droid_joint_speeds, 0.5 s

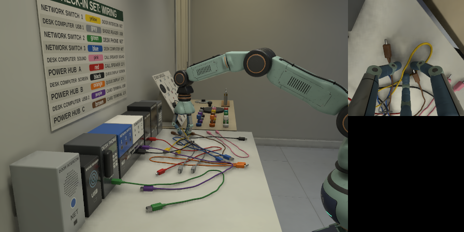R joints 24 44 53 5 72 143, 584 -253 17, -1 1 -100, -98 -21 0, 23, tips 0 -20 147, 17 10 147, -17 9 147. Torso joints 115. Base. Camera 394 1000 381, 18 -96 -22, -98 -19 -1

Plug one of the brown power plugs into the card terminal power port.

[0.00, -0.01, -0.02, 0.00, 0.03, 0.00, 0.83, 0.000, 0.000, 0.000, 0.000, 0.000, 0.000, 0.000, 0.000, 0.000, 0.000, 0.000, 0.000, 0.000]
